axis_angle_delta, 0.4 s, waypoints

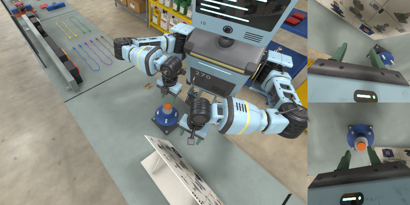R 383 -135 214, 1 0 -100, 9 100 0, 50. L 510 49 196, 0 1 -100, -2 -100 -1, 68. Base. Camera 870 84 882, -51 -32 -80, -53 85 0

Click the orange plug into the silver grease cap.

right position: -4.3 -5.1 3.1; rotation: -0.43 0.90 0.09 0.3; gripper: 7.0
left position: 0.0 0.0 0.0
base: 0.0 0.0 0.0
